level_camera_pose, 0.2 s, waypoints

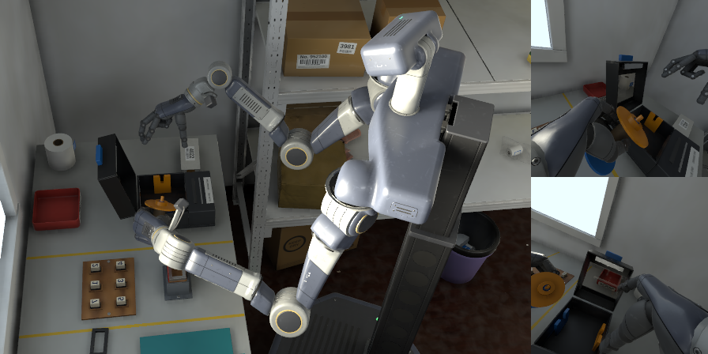R -188 1331 1384, -17 93 -31, -97 -21 -10, 96, tips 15 -10 124, 23 99 126, 6 104 125, -10 40 66, -21 39 59. L -187 1416 1190, 18 63 76, 95 7 -29, 23, tips 16 -28 124, 20 -66 125, 4 -66 125, -12 -66 121, -28 -63 109. Base. Camera 1549, 5 72 69, 100 -7 0
R453833596483593469403479490096t500500500i500500500m500500500r500500500l500500500 L453854547518563576595507471023t500500500i500500500m500500500r500500500l500500500 B500500500

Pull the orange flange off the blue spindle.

R458833583483591461402481497096i500504499r501500500 L452860545519561577595508470009t501468487i500519493m501511496r500503499
